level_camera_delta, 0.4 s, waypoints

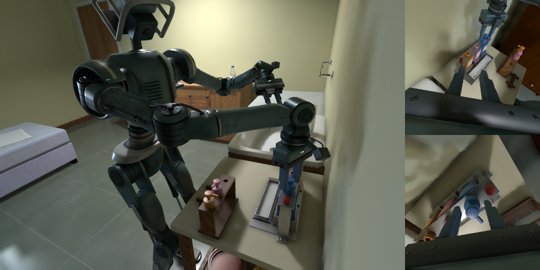R 216 389 487, 0 100 -1, -83 0 -56, 46. L 263 261 805, 3 54 -84, -100 1 -3, 30. Base. Camera 546, -3 42 91, 100 8 0

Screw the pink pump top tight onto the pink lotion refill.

R485457490491480492532 L500500500500500500500 B500500500
